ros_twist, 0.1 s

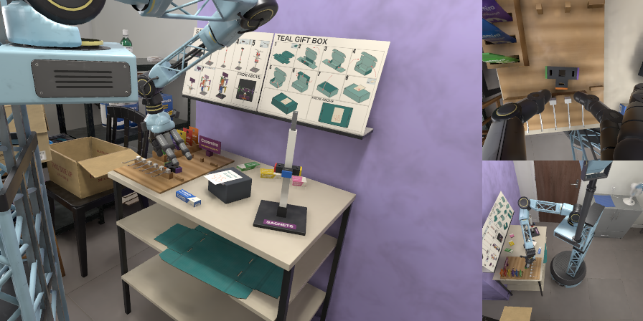R 326 491 86, 17 4 -98, 38 -92 3, 41, tips 0 -33 176, 30 124 157, 0 31 178, -30 124 157. Base. Camera 112 -694 552, 39 84 -37, 92 -39 7

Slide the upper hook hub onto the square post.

twist: {linear: {x: -0.007, y: -0.001, z: 0.005}, angular: {x: 0.01, y: 0.02, z: -0.01}}
gripper: {position: 0.042}
thumb: {thumb_x: 0.000, thumb_y: 0.000, thumb_z: 0.000}
index: {index_x: 0.000, index_y: 0.000, index_z: 0.000}
middle: {middle_x: 0.000, middle_y: 0.000, middle_z: 0.000}
ring: {ring_x: 0.000, ring_y: 0.000, ring_z: 0.000}
cmd_vel: {linear: {x: 0.000, y: 0.000}, angular: {z: 0.00}}
